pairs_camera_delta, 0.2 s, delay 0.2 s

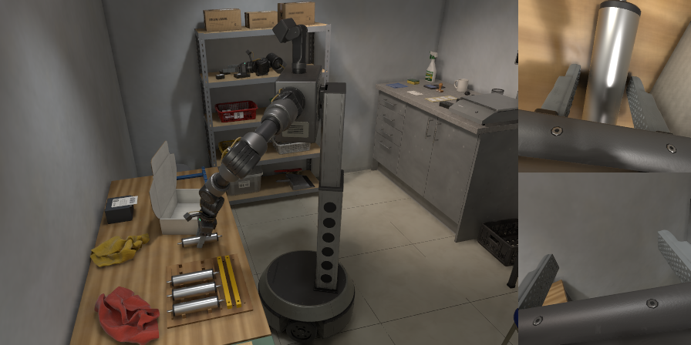R -184 -607 2198, -98 3 19, 16 -42 89, 110. L -250 282 1570, -32 81 49, -21 -56 80, 52. Base. Camera 964, -4 -89 -45

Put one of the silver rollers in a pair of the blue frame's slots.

R: position x=+0 y=+0 z=+0 | L: position x=+0 y=+0 z=+0 grip=-41 | base forward=+0 left=+0 turn_left=+0.0
